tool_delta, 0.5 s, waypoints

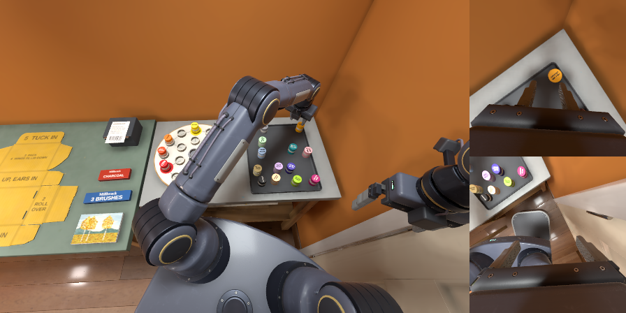R 320 416 113, 0 100 0, 93 0 -38, 110. L 275 643 587, 18 95 24, 79 0 -61, 44. Base. Head 22 58. Camera 729, 0 85 53, 100 0 0

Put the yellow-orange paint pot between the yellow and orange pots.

R500500500 L517517518500501500500 B500500500 E500500
